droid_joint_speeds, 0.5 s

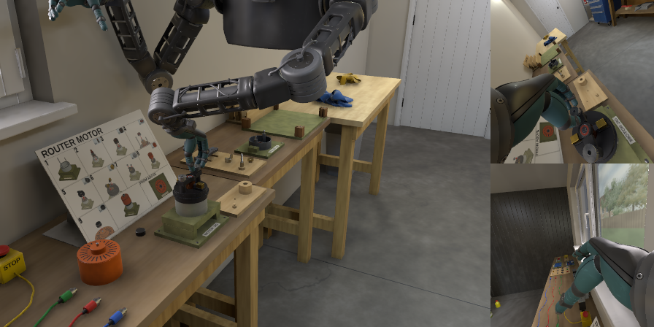R joints 7 27 28 142 49 -78 45, 475 -318 1426, 56 55 -62, 83 -40 39, 96, tips 15 -12 123, 21 106 124, 4 106 125, -13 107 122. L joints 60 -1 -92 68 97 -91 -111, 346 -88 1026, 1 0 -100, 100 -1 1, 22, tips 14 -28 125, 24 -65 125, 5 -65 125, -11 -43 56. Torso joints 755. Base. Camera 1327 596 1548, -81 -43 -40, -47 88 -1

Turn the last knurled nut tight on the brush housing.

[0.00, 0.00, 0.00, 0.00, 0.00, 0.00, 0.00, 0.00, 0.000, 0.000, 0.000, 0.000, 0.000, 0.000, 0.000, 0.000, 0.000, 0.000, 0.000, 0.000, -0.25, 0.65, 0.17, 0.83, -0.51, 1.09, 1.93, 0.74, 0.000, 0.000, 0.000, 0.000, -0.002, 0.000, 0.002, -0.003, 0.000, 0.002, 0.005, 0.016, 0.000, 0.000, 0.000, 0.000]
